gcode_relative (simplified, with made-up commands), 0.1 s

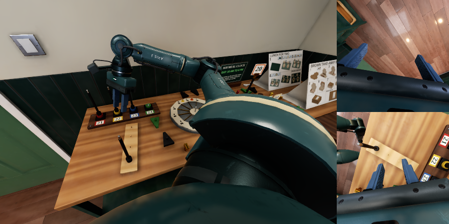R 447 -237 227, 2 35 -94, 100 -1 1, 41. L 291 439 220, 0 0 -100, -12 99 0, 110. Base. Head -53 40. Camera 81 -68 497, 46 -61 -64, -80 -60 0

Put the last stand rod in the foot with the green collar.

T1 G91 G1 X-12.2 Y10.3 Z-1.0 A-3.0 B-0.9 C7.9 S40.5
